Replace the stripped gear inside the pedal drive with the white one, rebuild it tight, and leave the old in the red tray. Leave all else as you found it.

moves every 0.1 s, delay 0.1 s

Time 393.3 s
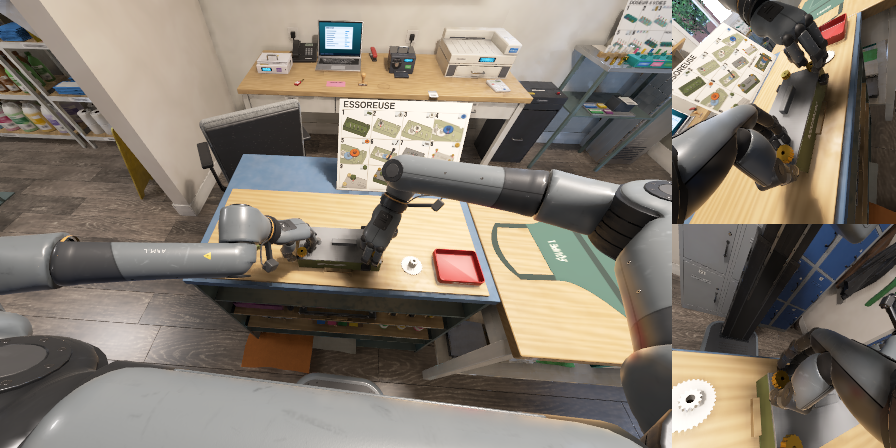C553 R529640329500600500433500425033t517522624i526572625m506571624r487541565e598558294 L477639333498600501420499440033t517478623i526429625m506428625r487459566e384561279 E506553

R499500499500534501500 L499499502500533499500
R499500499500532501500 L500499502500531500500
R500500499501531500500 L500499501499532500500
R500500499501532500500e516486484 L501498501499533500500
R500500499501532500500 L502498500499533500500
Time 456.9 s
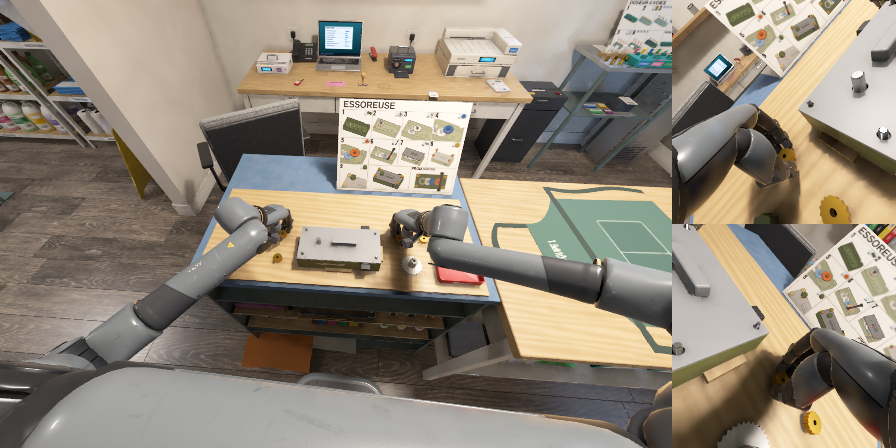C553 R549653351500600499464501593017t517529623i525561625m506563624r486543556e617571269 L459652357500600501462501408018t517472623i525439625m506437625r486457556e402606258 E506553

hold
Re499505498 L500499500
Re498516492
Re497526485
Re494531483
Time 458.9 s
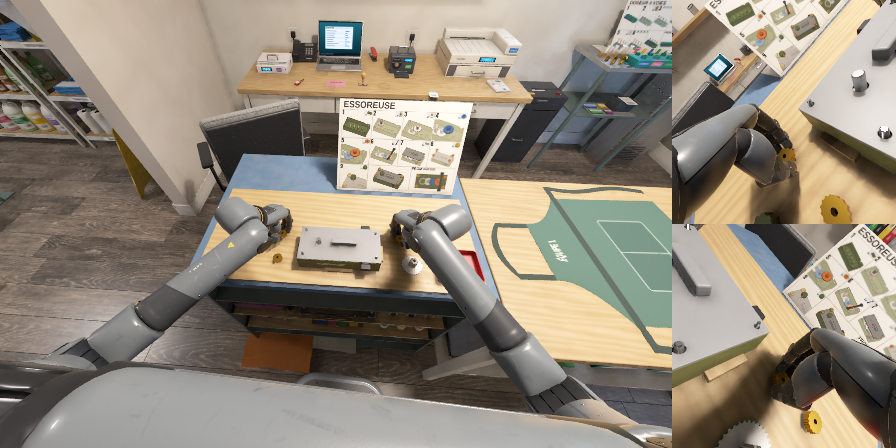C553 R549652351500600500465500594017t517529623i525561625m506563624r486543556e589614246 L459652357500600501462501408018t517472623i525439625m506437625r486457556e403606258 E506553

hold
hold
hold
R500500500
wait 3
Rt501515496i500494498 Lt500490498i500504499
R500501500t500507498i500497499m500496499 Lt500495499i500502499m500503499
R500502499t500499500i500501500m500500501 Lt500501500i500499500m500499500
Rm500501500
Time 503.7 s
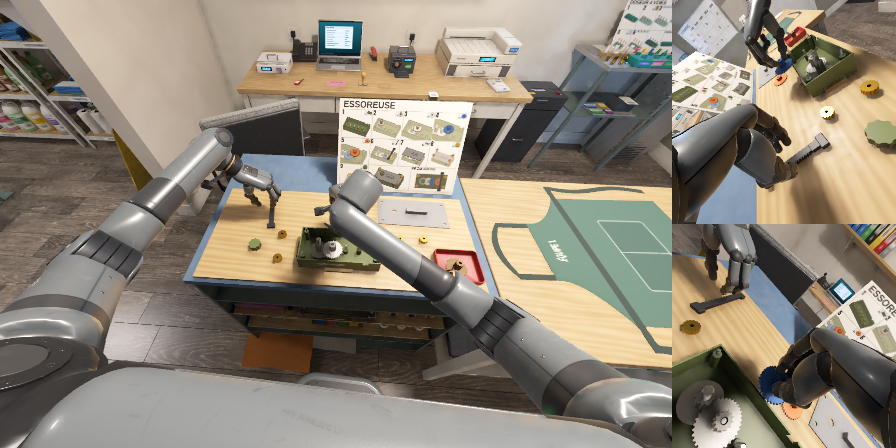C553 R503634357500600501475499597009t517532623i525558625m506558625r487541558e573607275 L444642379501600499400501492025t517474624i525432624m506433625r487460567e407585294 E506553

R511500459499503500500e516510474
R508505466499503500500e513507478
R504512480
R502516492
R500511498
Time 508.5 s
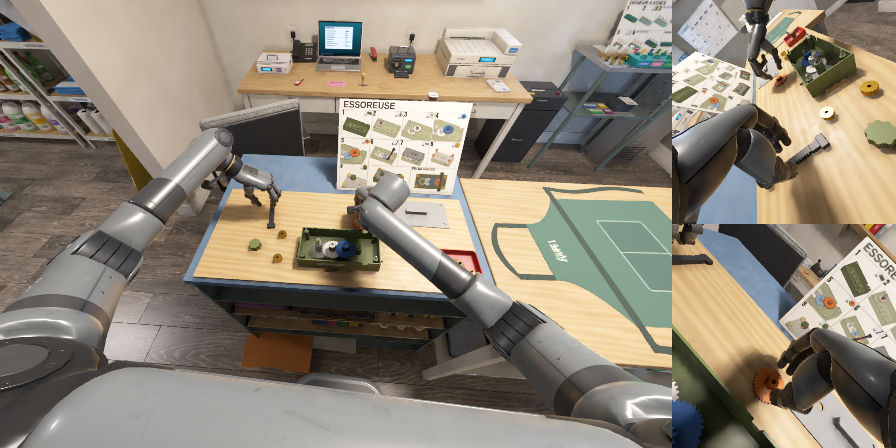C553 R521647369500600500479500598031t517523623i526571625m506570625r487541567e579607272 L444642379501600499400500492025t517474624i525432624m506433625r487460567e407585294 E506553

R500508500
hold
hold
Rt500503500i500497500m500496500
Rt500505500i499495500m500494500
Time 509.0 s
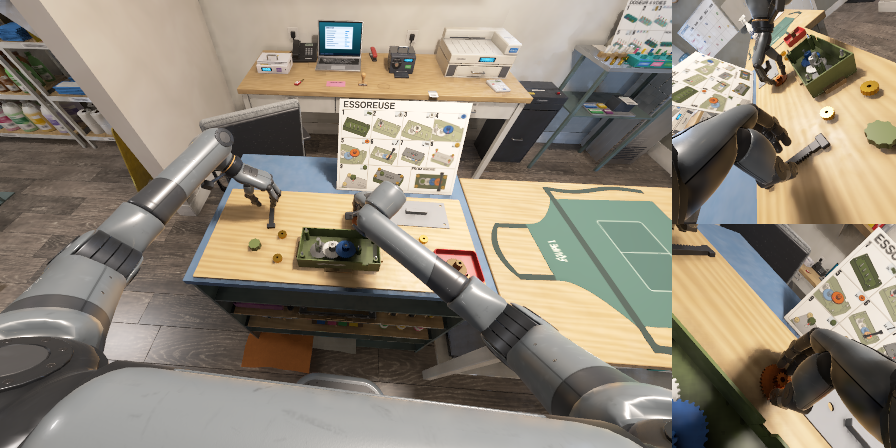C553 R521652369500600500479500598031t517523623i526571625m506570625r487541567e578607272 L444642379501600499400500492025t517474624i525432624m506433625r487460567e407585294 E506553

R501500500i499495500m500494500
Rt500504500i499494500m500494499
Rt500504500i499494500m500494500
Ri499494500m500494500
Rt500504500i499494500m500495500
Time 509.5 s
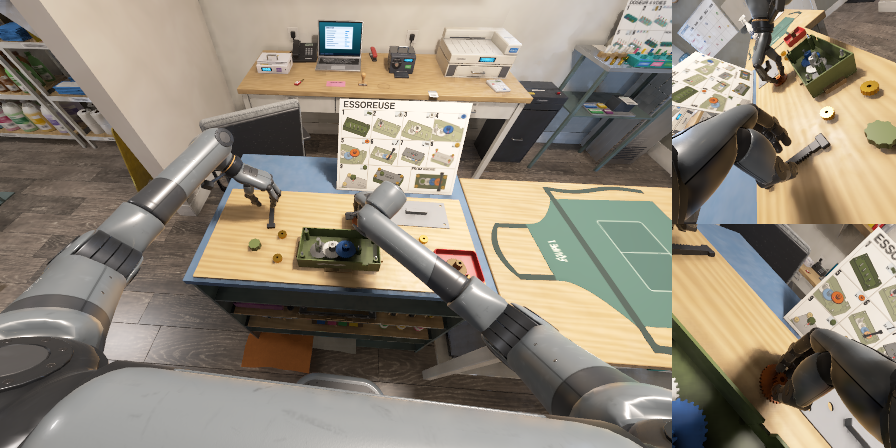C553 R521652369500600500479500598016t517529623i525562625m506561625r487541567e578607272 L444642379501600499400500492025t517474624i525432624m506433625r487460567e407585294 E506553

Rt500504500i499494500m500494500
Rt500501500i500497500m500499500
Rt501506498i500497498m500497498r500500499
R500500500t501512496i500495497m500495496r500500497
Rt502517495i499493497m500493496
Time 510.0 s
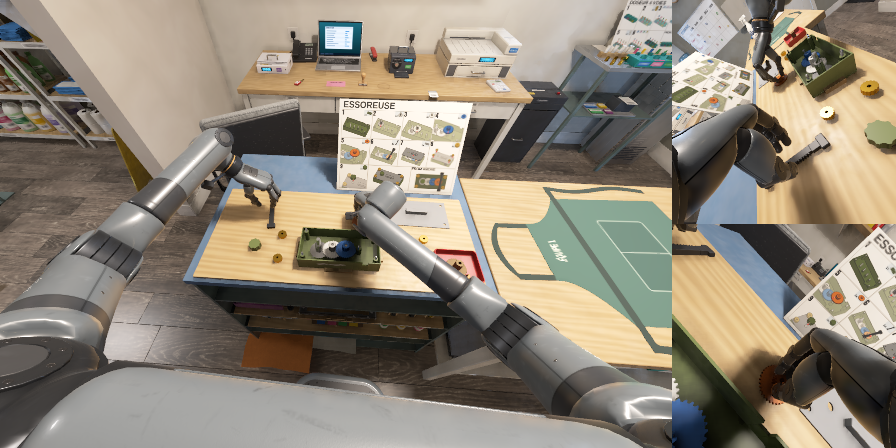C553 R521652369500600500479500598011t517530624i525559625m506558625r487541566e578607272 L444642379501600499400500492025t517474624i525432624m506433625r487460567e407585294 E506553

Rr500500497
R500498500i499492497m500493497r500500497
R500491500t501514496
R500482499i499491497r500500497
R500474495
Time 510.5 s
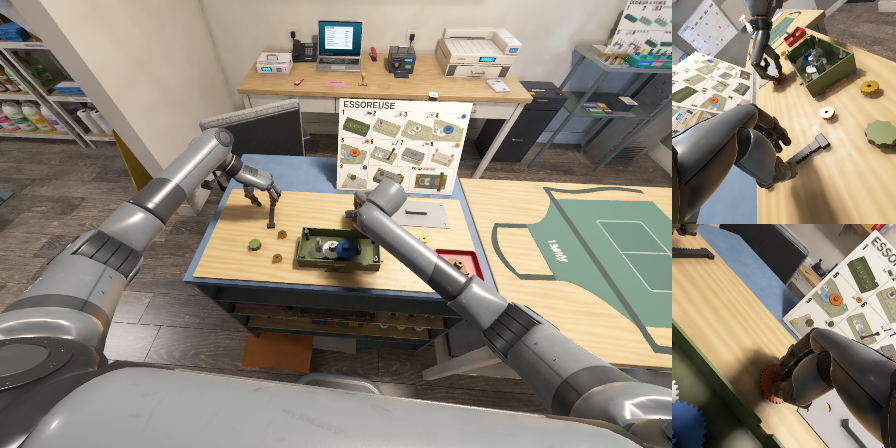C553 R521649370500600500479500598010t517532623i525559624m506557624r487541562e578607272 L444642379501600499400500492025t517474624i525432624m506433625r487460567e407585294 E506553

R499470489r500500497
R497474477
R495481465e511506484
R495489457r500501498e512508478
R495495455e510510475
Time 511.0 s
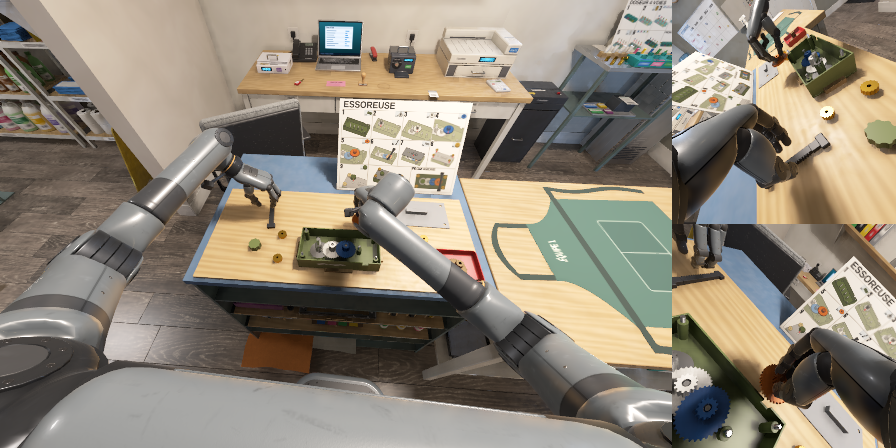C553 R519636357500600501479499598010t517532623i525558625m506557624r487541558e582608268 L444642379501600499400501492025t517474624i525432624m506433625r487460567e407585294 E506553

R495500459e507509475
R495504466r500501499e505507479
R497510479
R499514491
R499510498
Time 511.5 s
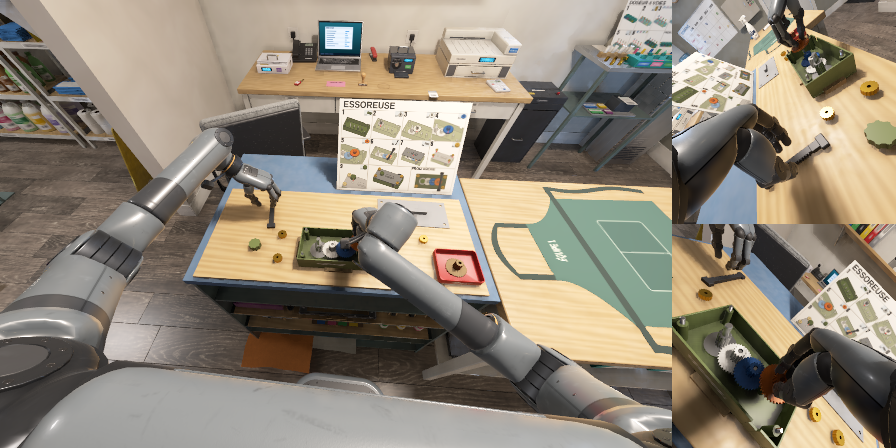C553 R517638340500600500479500598010t517532623i525558625m506557624r486542556e586612257 L444642379501600500400501492025t517474624i525432624m506433625r487460567e407585294 E506553

hold
hold
hold
R500500499
R500502500
R500504500501501500500
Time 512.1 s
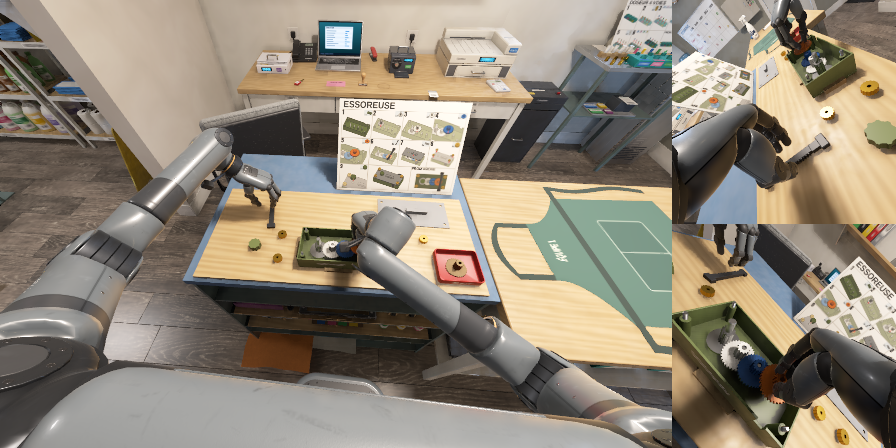C553 R517640340500600500479500598010t517532623i525558625m506557624r486542556e586613255 L444642379501600499400500492025t517474624i525432624m506433625r487460567e407585294 E506553

R500505500
R500505500500500500500
R500505500
R500505500
R501505500
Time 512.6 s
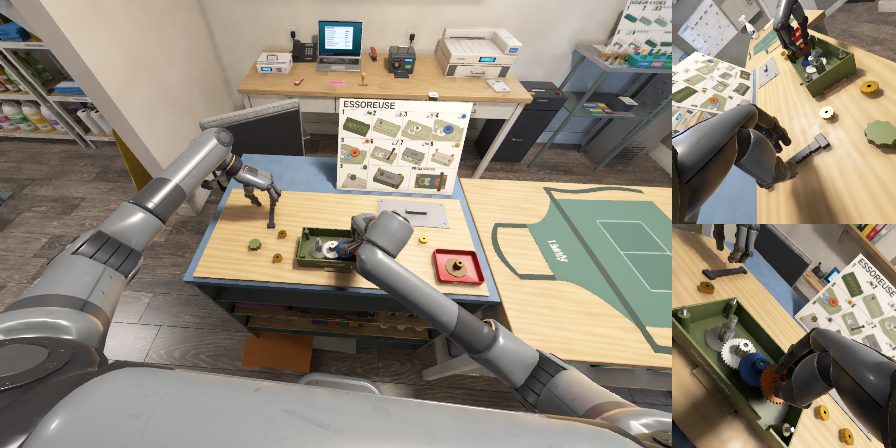C553 R517642340500600500480500598010t517532623i525558625m506557624r486542556e586613254 L444642379501600499400500492025t517474624i525432624m506433625r487460567e407585294 E506553

R500505500
R500505499
R500504499
hold
R500501500
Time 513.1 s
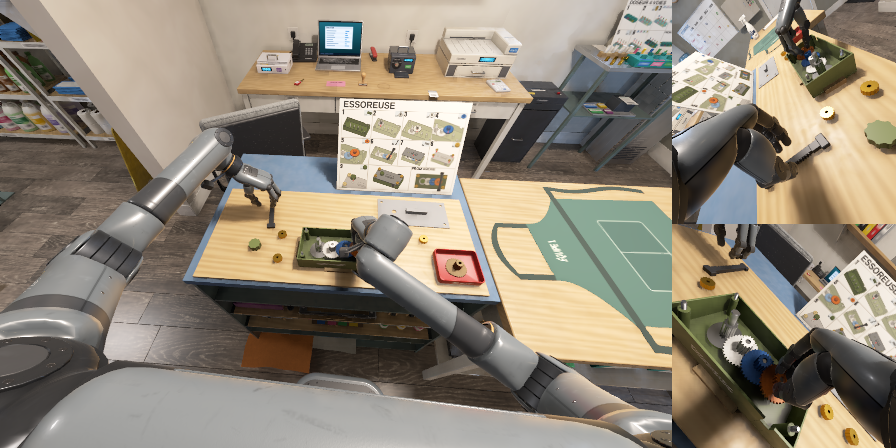C553 R517645340500600500480500598010t516532623i525558625m506557624r486542556e586613254 L444642379501600499400500492025t517474624i525432624m506433625r487460567e407585294 E506553

hold
hold
Rt502511497i500494498m500495498 L501501499t500497500i500502500m500502500
Rt500504499i500498499m500498499 L502501499500499500500t500497499i500501500m500502499
Rt500499500i500501500m500501500 L502502498t500492498i500503499m500504498r500500498
R500498500t500499500i500501500m500501500 L502503498500499500500t500499500i500499500m500501500r500500499
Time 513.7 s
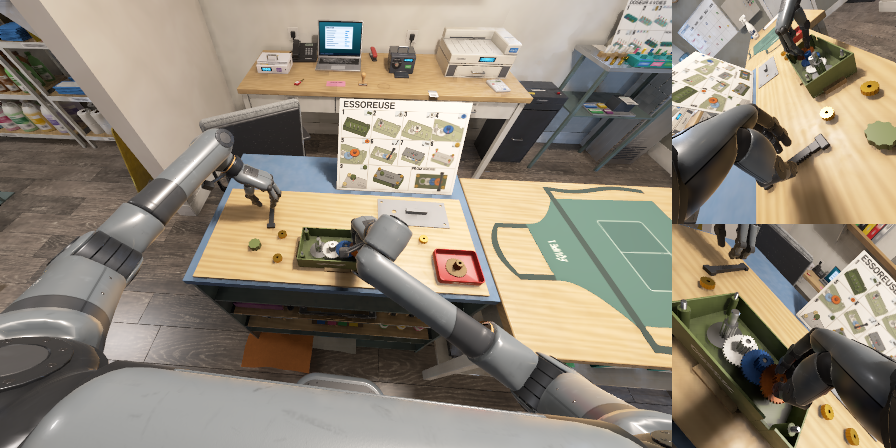C553 R517645340500600500480500598010t517531623i525559625m506558624r486542556e586613254 L445642379501600499400500491022t517472624i525433624m506434625r487460567e407586294 E506553

R500490500t500498500i500502500m500502500 L503504497500499500500t500495499i500502500m500502500
R502480501t500498500i500502500m500502500 L504504497500499500500t501492498i500504499m500504499r500500497
R509475506500501500500t500494500i501507500m500508500r500499502 L503505498500499500500t500502501i500500501m500499501r500500501
R518475512500503500500t500492500i501510500m500511500r500499505 L503506498500499500500i500500501m500498501
R528484520500504500500t500495500i501508500m500509500r500499505 L502507498t499507502i500499501
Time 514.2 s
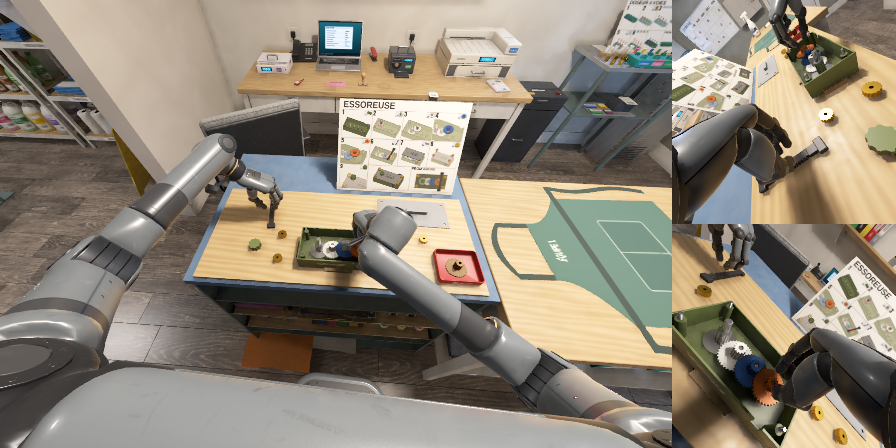C553 R519638341500600501481499598018t516528623i525562625m506561625r487542557e587612256 L446644377500600499401500490011t518465622i525436624m506438623r487460564e407587292 E506553

R537495527500505500500r500499506 L502507499
R542502530500506500500r500499505 L501507499
R544504531500506500500r500499505e513490506 L501506499
R545506531500507500500e512489507 L500506499500499500500
R544507531500507500500 L500505500
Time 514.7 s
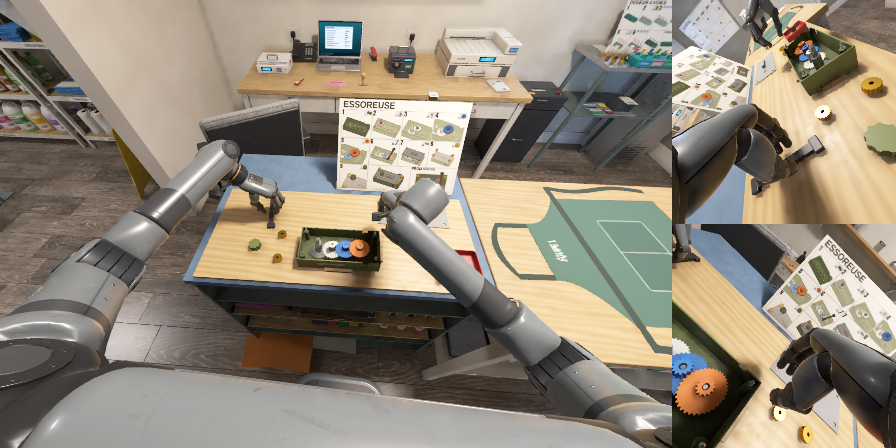C553 R539635356500600500490500600031t516523623i526570625m506570625r487540565e592608259 L447648377500600499401500489020t517471624i525435625m506435625r487460566e408588292 E506553

R542506530501506500500 L500505500
R540506528501506500500 L500505500
R537506526500505499500 L500505500
R533506523500505499500 L500504500
R525506518501504500500 L500503500
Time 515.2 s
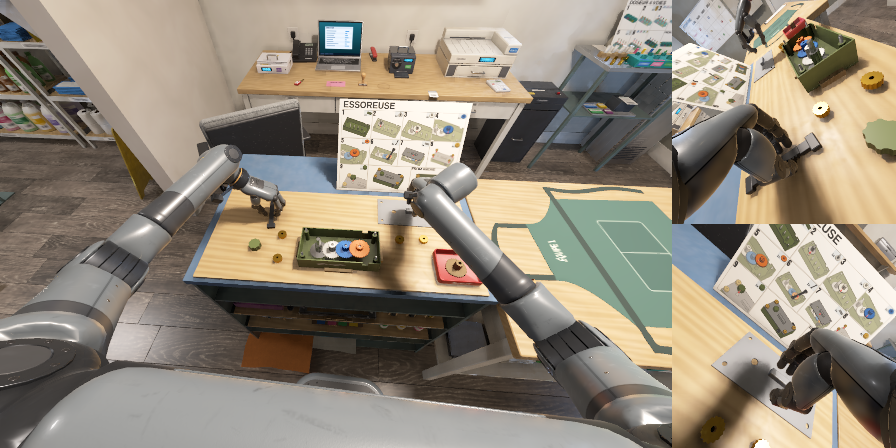C553 R562639372500600499502501600031t516523623i526570625m506570625r487540567e595603265 L447651377500600499401500488020t517471624i525435625m506435625r487460566e408589292 E506553

R517507512501502500500 L500503500
R509505505
L500500500
hold
R500500500500501500500
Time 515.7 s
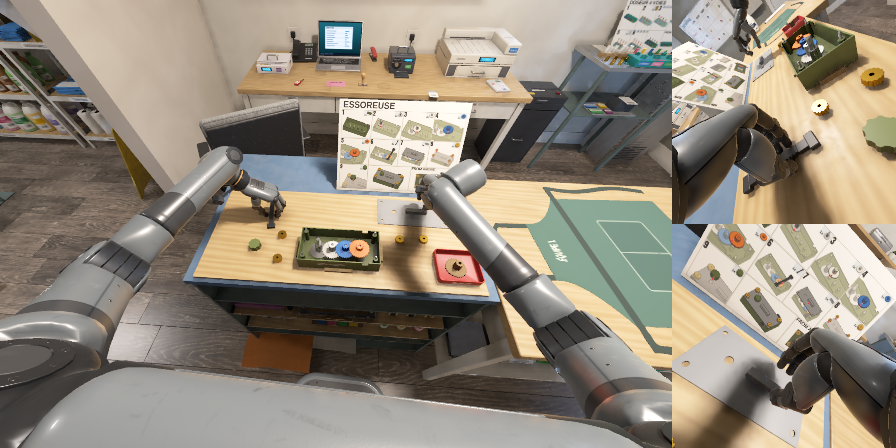C553 R570642378500600500506500600031t516523623i526570625m506570625r487540567e595601267 L447652377500600499401500488020t517471624i525435625m506435625r487460566e409590292 E506553

R500500500
hold
Lt500496500i500503500m500503500
Lt500494500i499505500m500505500
Lt500494500i499505500m500505500
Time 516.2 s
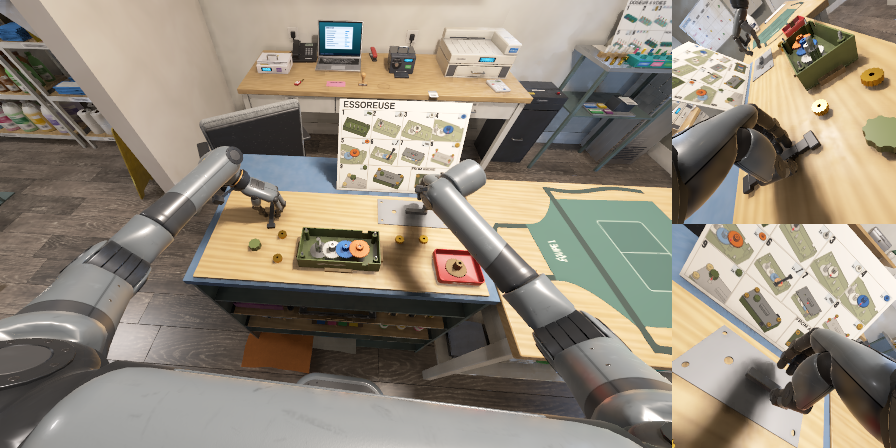C553 R570642378500600500506500600031t516523623i526570625m506570625r487540567e595602267 L447652377500600499401500488018t517471624i525436625m506436625r487460566e409590292 E506553

L500500500500499501500t500494500i499506500m500506500
Lt500494500i499506500m500506500
Lt500497499i500502499m500501499
L499501500t501490496i500504498m500504497r500500499
Lt502483494i499507497m500507496r500500497
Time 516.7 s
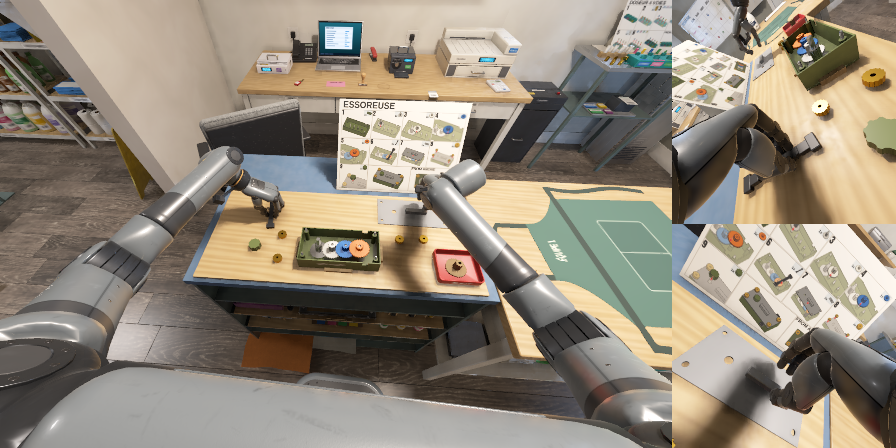C553 R570642378500600500506500600031t516523623i526570625m506570625r487540567e595602267 L447652377499600499401499487010t517467625i525441625m506441625r487460566e409590292 E506553

Lt502479492i499510496m500510495
Lr500500497
L501498500r500500497
L500490500
L501480499r500500497
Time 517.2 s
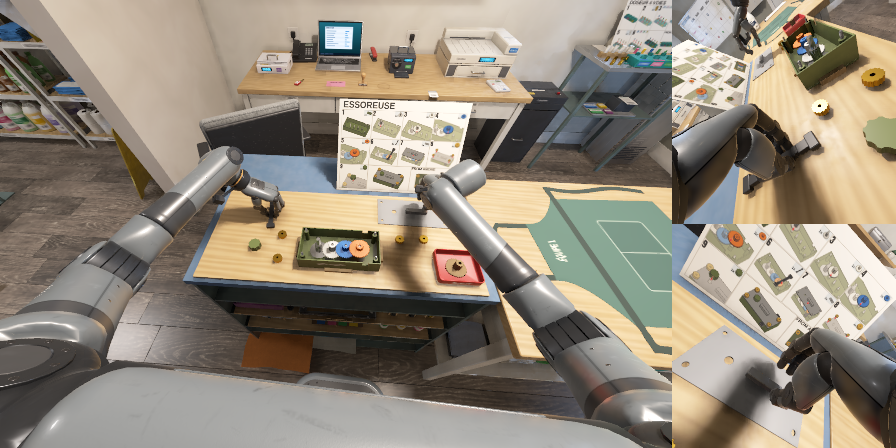C553 R570642378500600500506500600031t516523623i526570625m506570625r487540567e595602267 L447652377499600499401499487007t516465623i525441625m506441624r487460562e409590292 E506553

L509473495500501500500
L519471489500502500500t503481493r500500497
L530477483499502501500e492497495
L539484478499503501500
L545488475500503501500r500499498
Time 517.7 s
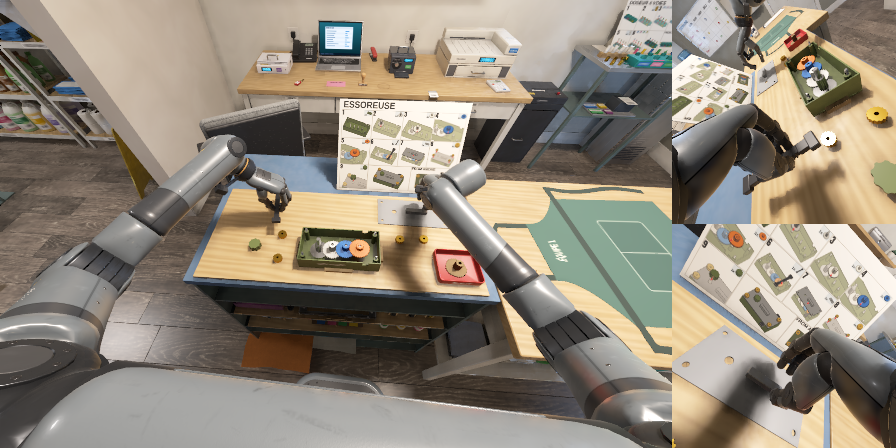C553 R570642378500600500506500600031t516523623i526570625m506570625r487540567e595602267 L457639371498600499401498490007t517465623i525441625m506441624r487460558e404587290 E506553

L547490474500503501500
L548491474499504501500
L548492473499504501500r500498499
L548492473500503501500
L548491474500503501500
